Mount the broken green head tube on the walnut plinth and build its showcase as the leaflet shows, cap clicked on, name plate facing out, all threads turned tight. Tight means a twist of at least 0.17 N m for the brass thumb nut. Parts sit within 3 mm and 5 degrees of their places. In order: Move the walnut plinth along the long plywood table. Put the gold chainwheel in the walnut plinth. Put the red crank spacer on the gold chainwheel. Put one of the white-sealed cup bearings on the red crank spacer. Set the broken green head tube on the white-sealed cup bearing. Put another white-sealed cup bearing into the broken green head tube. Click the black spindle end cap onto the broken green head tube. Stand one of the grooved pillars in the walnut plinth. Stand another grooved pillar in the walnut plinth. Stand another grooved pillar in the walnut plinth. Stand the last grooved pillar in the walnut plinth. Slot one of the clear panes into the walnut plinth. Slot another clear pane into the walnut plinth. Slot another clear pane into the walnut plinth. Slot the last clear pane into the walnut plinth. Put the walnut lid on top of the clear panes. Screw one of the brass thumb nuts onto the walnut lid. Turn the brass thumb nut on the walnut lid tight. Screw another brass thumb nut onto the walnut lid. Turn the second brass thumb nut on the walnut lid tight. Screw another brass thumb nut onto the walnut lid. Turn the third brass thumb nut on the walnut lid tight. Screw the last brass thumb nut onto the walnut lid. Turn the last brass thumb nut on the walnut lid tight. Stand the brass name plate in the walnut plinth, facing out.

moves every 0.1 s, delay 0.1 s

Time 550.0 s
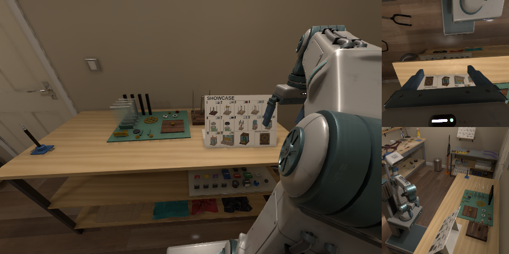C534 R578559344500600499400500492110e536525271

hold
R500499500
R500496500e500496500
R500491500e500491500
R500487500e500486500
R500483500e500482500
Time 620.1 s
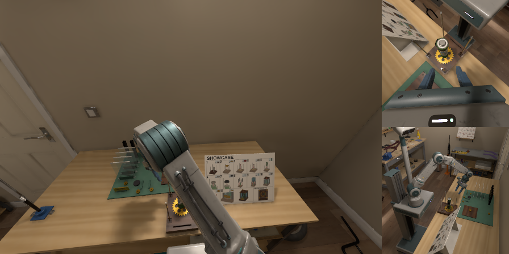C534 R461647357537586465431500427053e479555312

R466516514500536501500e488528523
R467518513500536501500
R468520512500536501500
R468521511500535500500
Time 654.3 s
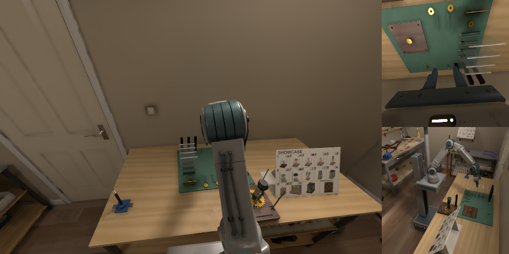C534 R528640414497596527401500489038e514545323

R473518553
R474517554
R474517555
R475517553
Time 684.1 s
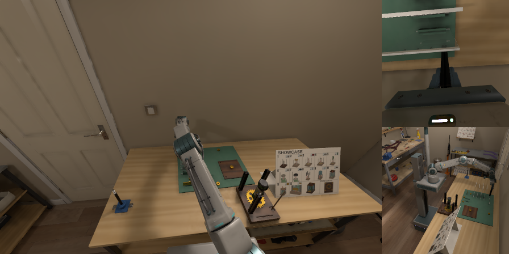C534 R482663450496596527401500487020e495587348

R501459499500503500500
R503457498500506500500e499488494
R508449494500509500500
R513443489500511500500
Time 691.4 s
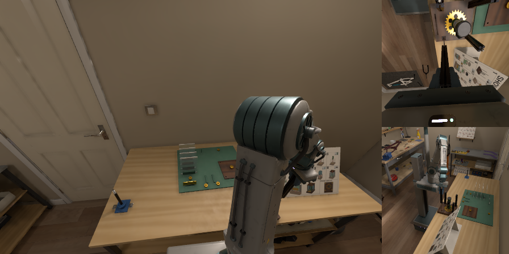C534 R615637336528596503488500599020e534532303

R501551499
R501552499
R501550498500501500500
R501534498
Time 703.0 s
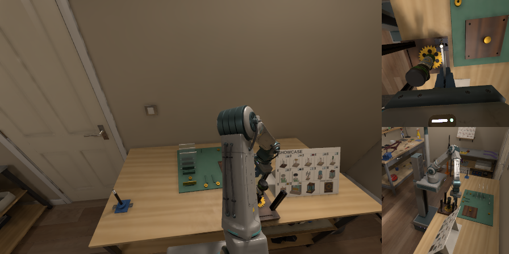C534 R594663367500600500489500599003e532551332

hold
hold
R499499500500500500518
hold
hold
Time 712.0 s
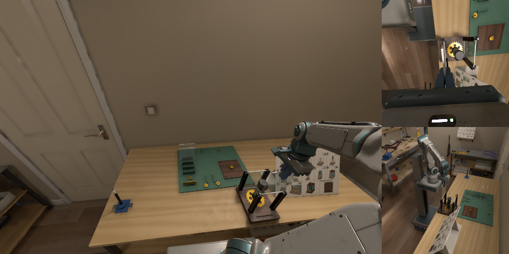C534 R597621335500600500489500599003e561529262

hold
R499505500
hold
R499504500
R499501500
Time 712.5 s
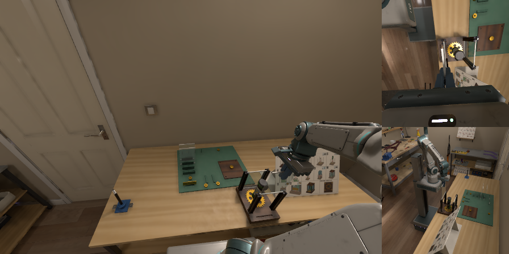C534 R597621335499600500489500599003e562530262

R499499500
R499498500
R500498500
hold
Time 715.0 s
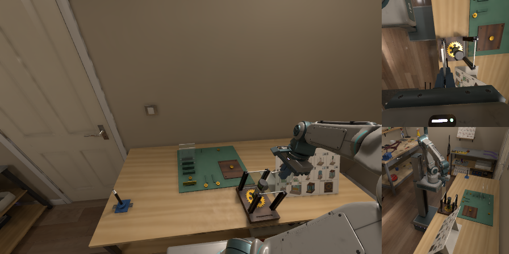C534 R597620335501600500489500599003e560529262

R500502498
R501502499
R502502500
R501502500
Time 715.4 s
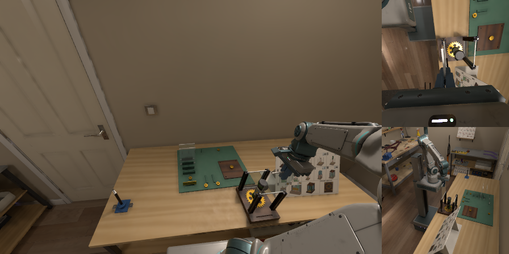C534 R597621334500600500490500599003e561529261

R499502501
R499503501
R499505500
hold
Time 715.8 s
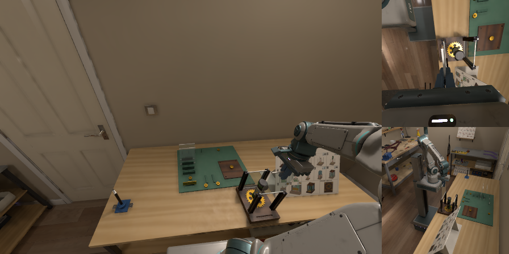C534 R597621335500600500489500599003e561529262

hold
hold
R499503500
R499502500
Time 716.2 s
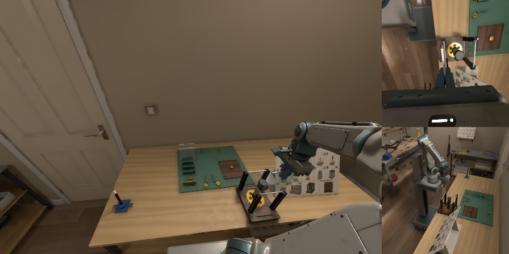C534 R597621335500600500489500599003e561529262

hold
hold
R499502500
hold
R499502499
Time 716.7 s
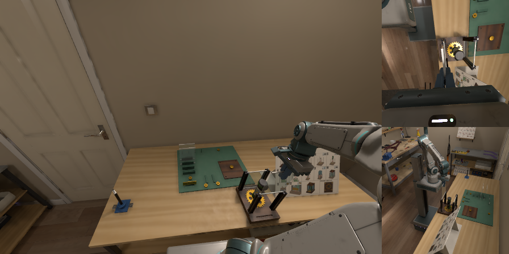C534 R597620335500600500489501599003e561529262

hold
R500502498
R501502499
R501502500
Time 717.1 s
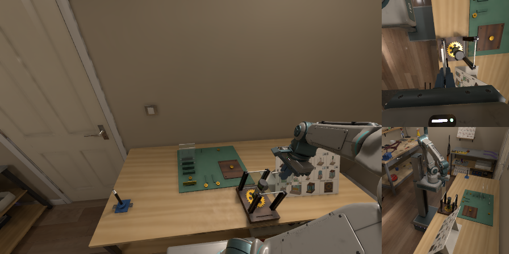C534 R597621334500600500489500599003e561529261

R501502501
hold
R500502501
R499502501
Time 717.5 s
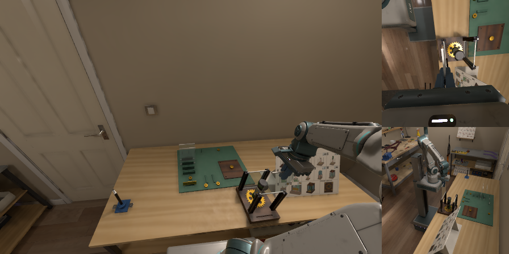C534 R597621335499600500489500599003e562530262

R498502501
R498502500
R498502498
hold
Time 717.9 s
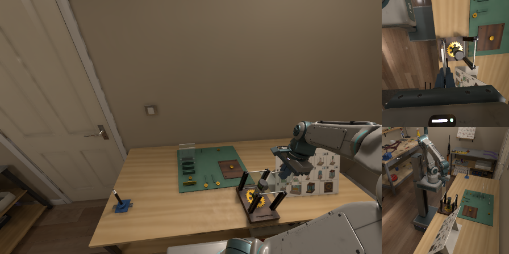C534 R597620335501600500489500599003e560529262

R500502497
R501502499
R502502500
R501502501
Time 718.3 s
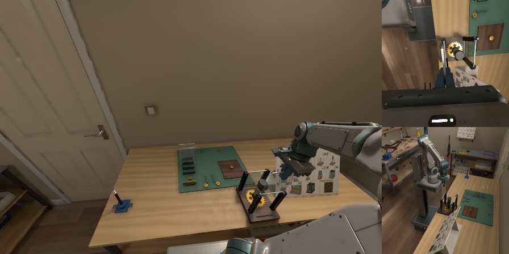C534 R597621334500600500489500599003e561529261

R499502501
R499503500
R499504500
R500505500
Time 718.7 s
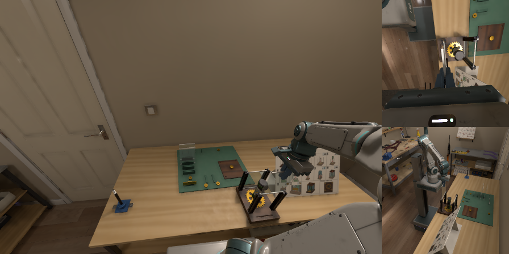C534 R597621335500600500489500599003e561529262

hold
hold
hold
R499501500
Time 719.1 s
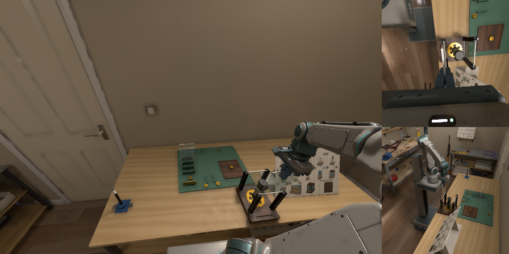C534 R597621335499600500489500599003e562530262

R499499500
R499498500
hold
hold
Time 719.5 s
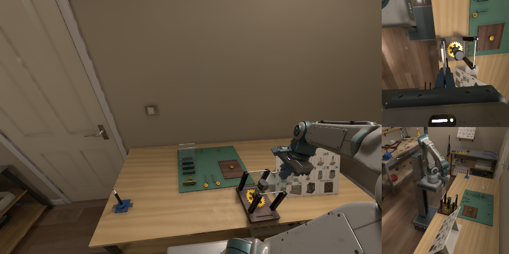C534 R597620335501600500489500599003e560529262

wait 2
R500501500
R500503500
R500503500
hold
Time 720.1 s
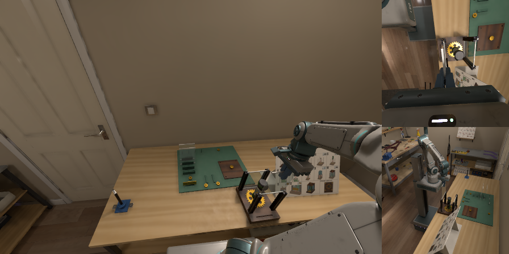C534 R597621335500600500489500599003e561529262

hold
R499502500
R499502499
R499502498
R500502498
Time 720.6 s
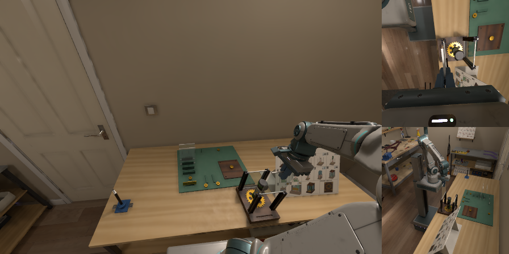C534 R597621335500600500489500599003e560529262

R501502498
R502502500
R502502501
R501502502
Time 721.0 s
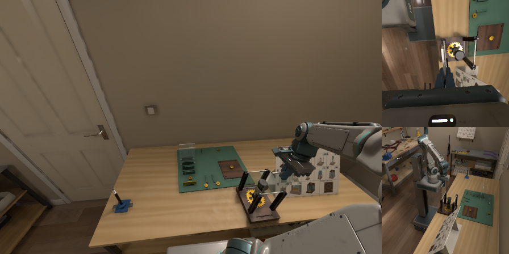C534 R597621334499600500489500599003e561529262

R499502502
R498501502
R497502501
R497502499
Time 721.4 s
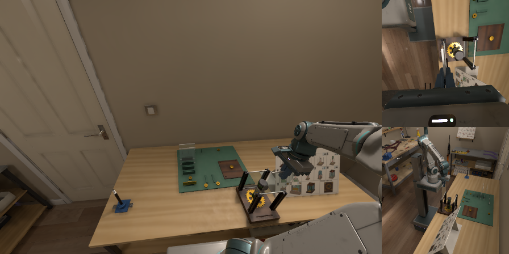C534 R597621335500600499489501599003e561529262

R498502497
R499502496
R501502496
R502502498
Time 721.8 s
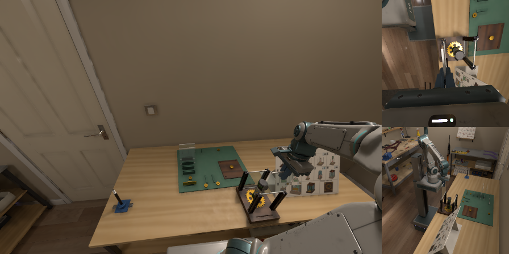C534 R597620334501600500489500599003e560529261

R503502499
R501502501
R499502502
R499503501
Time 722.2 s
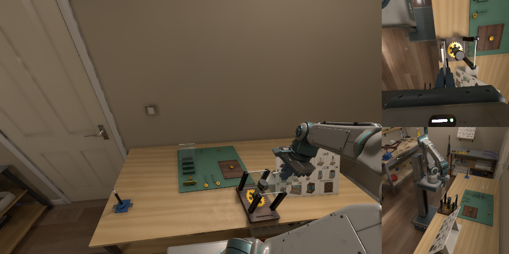C534 R597621334500600500489500599003e561529262

R499504501
R499505500
hold
hold
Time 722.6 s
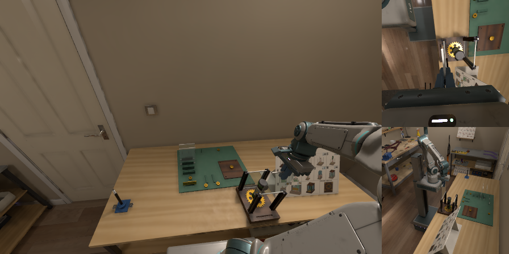C534 R597621335500600500489500599003e561529262

hold
R499503500
R499502500
hold
R499502501
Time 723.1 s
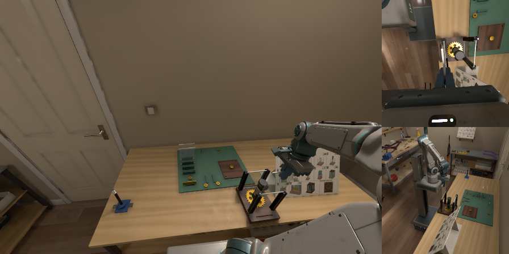C534 R597620335500600500489501599003e561529262

hold
R499502500
R499502499
R499502498
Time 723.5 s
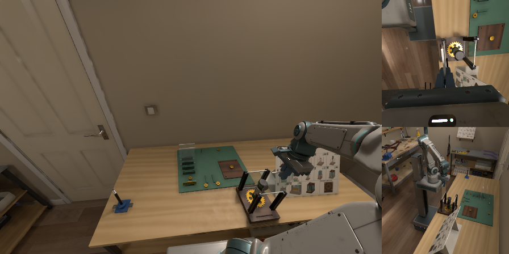C534 R597620335500600500489500599003e560529262

R500502498
R501502499
R501502500
R502502501
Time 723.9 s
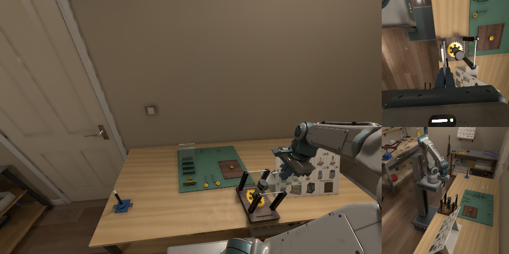C534 R597621334500600500489500599003e561529262

R501502502
R500502503
R498502502
R497502501
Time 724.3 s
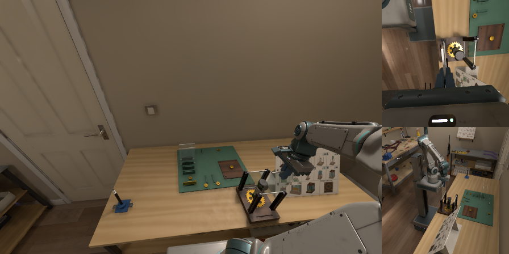C534 R597621335500600499489501599003e561529262

R497502499
R497502498
R499502497
R501503496
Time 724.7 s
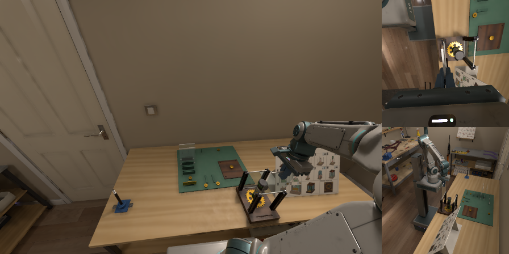C534 R597620334501600500489500599003e559529262

R502503498
R503502500
R501502501
R499502502
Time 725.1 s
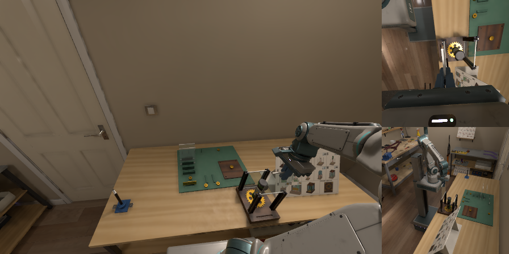C534 R597621334500600500489500599003e561529262

R499503501
R499504501
hold
hold
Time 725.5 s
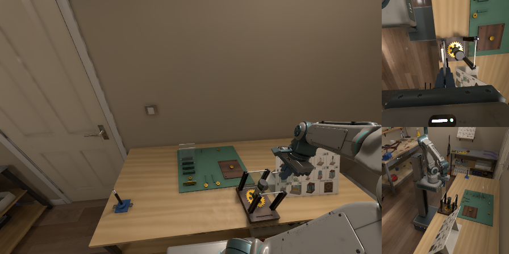C534 R597621335500600499489501599003e561529262

R499501500
R499498500
R500498500
R502498500
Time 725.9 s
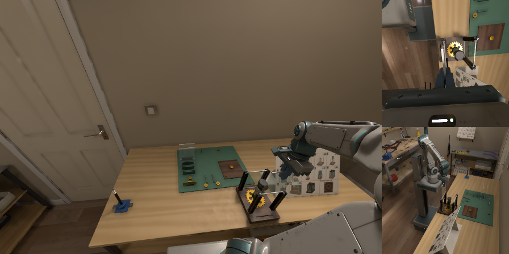C534 R597620334501600500489500599003e560529262

R502500500
R501502500
R500504500
R500505500
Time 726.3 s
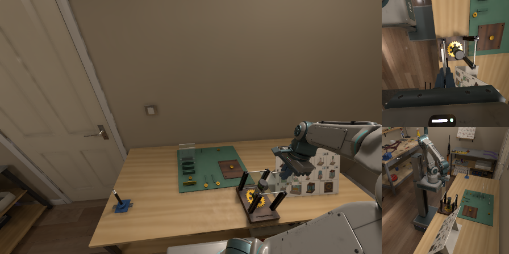C534 R598621334500600500489501599003e561529262

hold
hold
hold
R500519500
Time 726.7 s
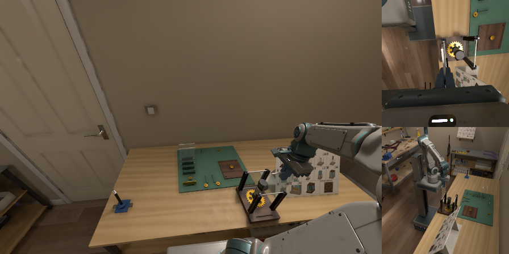C534 R597622334500600500489500599003e561529262

R500538500
R500548500
R500547500
R499546499
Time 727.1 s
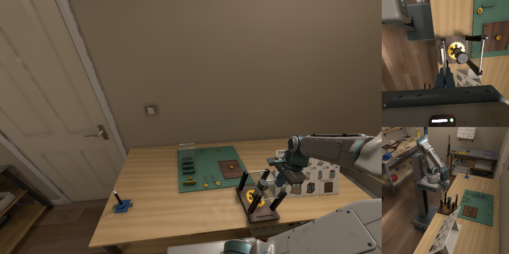C534 R598639335500600500489500599003e572533265

R500546499
R500546499
R500544500
R500531500499500500500
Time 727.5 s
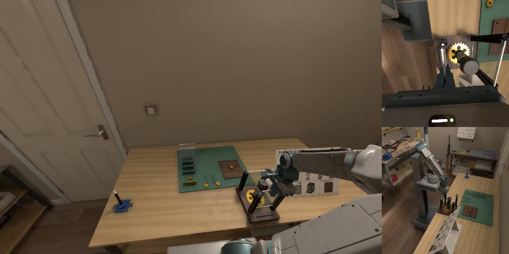C534 R598659334500600500489500599003e584540272

R500516500
R499505499
hold
hold
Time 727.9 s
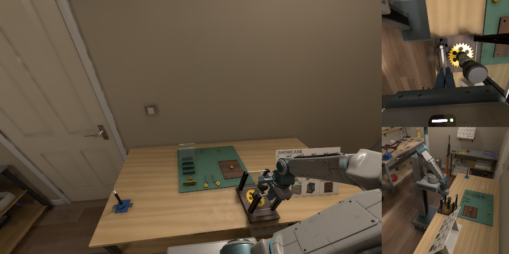C534 R598663334500600500489500599003e587542274

hold
R500500500500500500518
hold
hold
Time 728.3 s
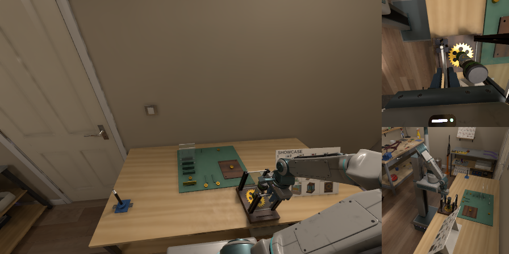C534 R598663334500600500489500599021e587542274

hold
R500494500
R500484500
R500467500
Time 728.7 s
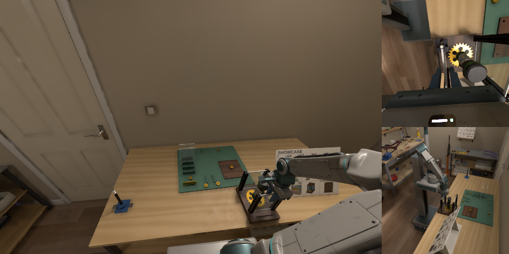C534 R597660334500600500489500599021e585541272

R500449500
R495439498
R486438495
R474451493
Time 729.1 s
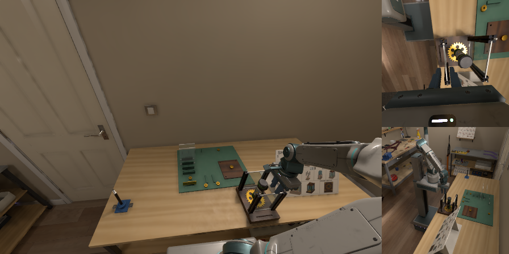C534 R595637334501600500489500599021e568532264

R463472492e453485489
R456488492e471493485
R452498503
R447505518500500501503
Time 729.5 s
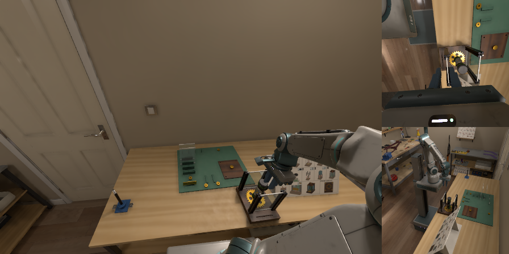C534 R578629332501600500489500599021e553527261

R448509530
R456508533500499500500
R461507535e431499550
R460509541e424507555
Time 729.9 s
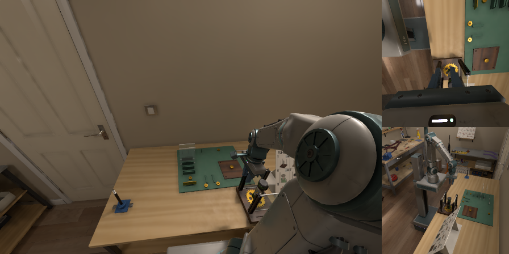C534 R559633346501600500488501599024e533525277

R457512546
R457512548
R459511548
R458511549
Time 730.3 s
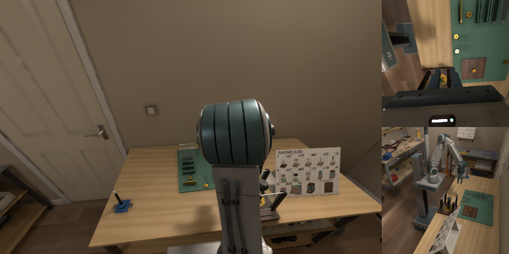C534 R542638365501600499488501599024e510532297

R457511550
R457511550
R458510549501500501500
R457510549
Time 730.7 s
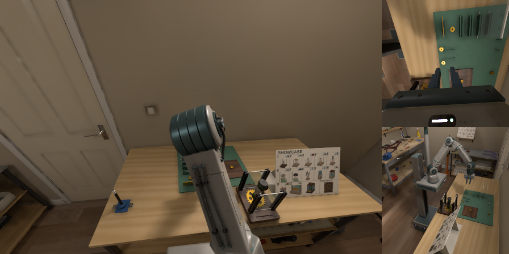C534 R524643386501600499488501599024e498543312

R458511549e477532531
R458512549e479536532
R458512549
R459514549
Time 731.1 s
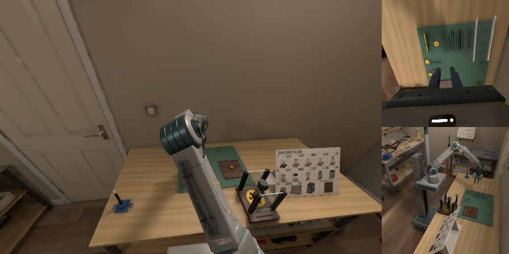C534 R506648406500600499488501599024e490558325

R463516545
R472517534
R482515521
R493508509
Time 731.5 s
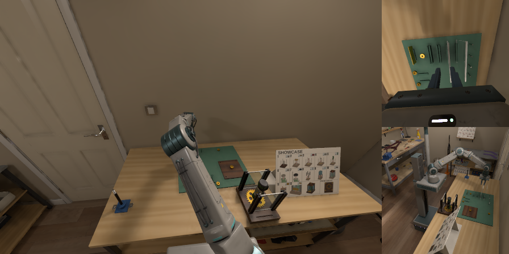C534 R494655420500600499488501599024e488572336

R499503503
hold
hold
hold
R500510500
